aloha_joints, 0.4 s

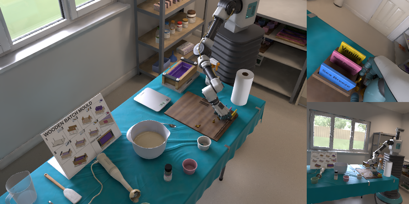R joints 9 44 66 76 -57 -46, 419 -498 15, -4 11 -99, 94 34 0, 27, tips 16 18 107, 16 76 108, 6 44 74, -10 41 66, -21 39 59. Torso joints 407. Base. Camera 1355 -1656 1434, -62 41 -67, 55 83 0
[0.150, 0.772, 1.157, 1.318, -0.991, -0.803, 0.28, 0.016, 0.018, 0.107, 0.016, 0.076, 0.108, 0.006, 0.044, 0.074, -0.010, 0.041, 0.066, -0.021, 0.039, 0.059, 0.407, 0.000, 0.000, 0.000]

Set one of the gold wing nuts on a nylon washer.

[0.149, 0.774, 1.156, 1.319, -0.990, -0.803, 0.19, 0.017, 0.023, 0.107, 0.017, 0.068, 0.108, 0.006, 0.044, 0.074, -0.010, 0.041, 0.065, -0.021, 0.039, 0.058, 0.407, 0.000, 0.000, 0.000]
